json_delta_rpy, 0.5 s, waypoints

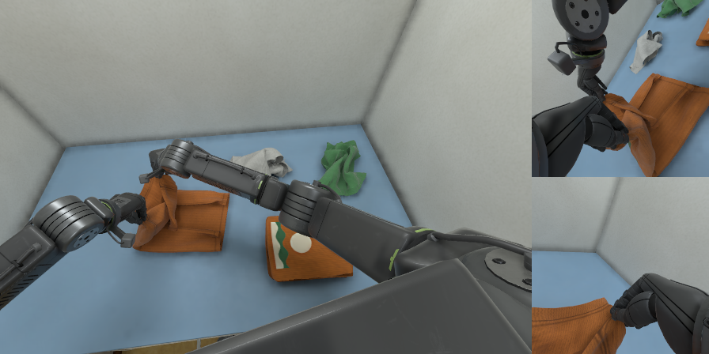R 595 157 952, 6 33 -94, 95 28 16, 0, tips 11 36 104, 17 39 104, 2 43 107, -11 38 102, -24 40 92. L 453 200 966, 3 13 -99, -88 47 4, 0, tips 11 -36 105, 16 -46 106, 3 -39 104, -11 -39 103, -23 -40 92. Base. Head -17 54. Camera 124 -19 1498, 55 -17 -81, -29 -96 0

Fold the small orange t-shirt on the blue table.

{"right": {"position": {"x": -5.9, "y": -23.9, "z": -5.4}, "rotation": {"roll": 3.1, "pitch": 0.1, "yaw": -1.3}, "thumb": {"thumb_x": 6.6, "thumb_y": 33.4, "thumb_z": -20.4}, "index": {"index_x": -1.8, "index_y": -16.2, "index_z": -9.0}, "middle": {"middle_x": 2.2, "middle_y": -14.9, "middle_z": -8.4}, "ring": {"ring_x": 0.0, "ring_y": -0.1, "ring_z": 0.0}, "little": {"little_x": 0.1, "little_y": 0.0, "little_z": 0.0}}, "left": {"position": {"x": -5.1, "y": -24.7, "z": -5.9}, "rotation": {"roll": 2.8, "pitch": -0.8, "yaw": 0.5}, "thumb": {"thumb_x": 2.9, "thumb_y": -17.9, "thumb_z": -7.1}, "index": {"index_x": 0.7, "index_y": 14.2, "index_z": -5.7}, "middle": {"middle_x": 0.8, "middle_y": 0.8, "middle_z": -1.1}, "little": {"little_x": -0.4, "little_y": -0.5, "little_z": -0.1}}, "head": {"pan": 0.1, "tilt": 0.0}}
